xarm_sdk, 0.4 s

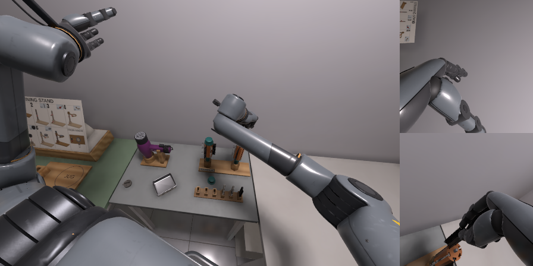R 643 79 309, 13 0 -99, 85 -51 11, 1, tips 16 38 123, 24 57 124, 6 55 125, -13 42 57. L 428 479 703, 98 2 17, -4 -95 32, 96, tips 17 13 122, 29 -106 123, 6 -107 125, -18 -107 121. Base. Camera 123 37 759, 64 32 -70, 44 -90 0
right.set_servo_cartesian([643.4, 79.0, 309.5, 173.8, -3.9, 59.5])
right.set_gripper_position(12)
right.move_thumb(16.4, 37.9, 123.5)
right.move_index(24.4, 56.6, 124.1)
right.move_middle(5.6, 55.0, 125.2)
right.move_ring(-13.5, 42.2, 56.7)
left.set_servo_cartesian([427.8, 479.3, 703.1, 61.4, -68.7, 117.8])
left.set_gripper_position(850)
left.move_thumb(16.8, 12.6, 122.0)
left.move_index(29.1, -106.0, 123.5)
left.move_middle(5.6, -106.9, 124.6)
left.move_ring(-18.0, -107.0, 121.0)
base.move(0.0, 0.0, 0.0)

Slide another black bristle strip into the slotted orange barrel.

right.set_servo_cartesian([643.1, 78.7, 302.7, 173.8, -3.9, 59.5])
right.set_gripper_position(0)
right.move_thumb(16.8, 46.1, 120.8)
right.move_index(24.4, 52.9, 122.8)
right.move_middle(5.6, 49.0, 122.2)
right.move_ring(-13.5, 43.2, 56.7)
left.set_servo_cartesian([427.8, 478.9, 703.1, 61.4, -68.8, 117.8])
base.move(0.1, 0.0, 0.0)
